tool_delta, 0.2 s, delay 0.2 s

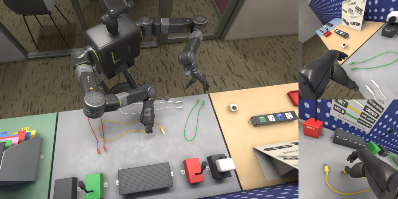R 34 955 299, 17 96 -22, -23 -18 -96, 23, tips 17 47 122, 21 85 126, 4 86 126, -9 33 67, -19 34 61. L 301 867 503, -5 97 -25, -98 0 22, 96, tips 15 12 123, 21 -106 124, 4 -106 125, -13 -107 122, -28 -104 102. Base. Camera 1851, 2 90 44, 100 -2 0

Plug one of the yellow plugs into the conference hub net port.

R470508503501504467499t500500500i501500500m500500500r500500500l501500500 L500500500i500500500m500500500l500500500 B500500500
